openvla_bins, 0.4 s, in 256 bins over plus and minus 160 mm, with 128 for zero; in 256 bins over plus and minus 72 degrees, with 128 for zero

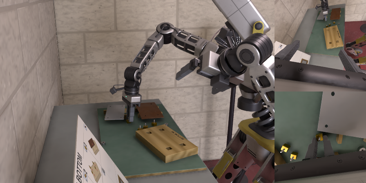R -34 123 1416, -6 96 27, -39 -27 88, 17. L 169 -24 848, -42 32 85, 89 32 32, 110. Base. Camera 585, -2 -95 -31

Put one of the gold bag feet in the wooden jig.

128 100 119 128 128 128 0 128 128 128 128 128 128 255 128 128 128
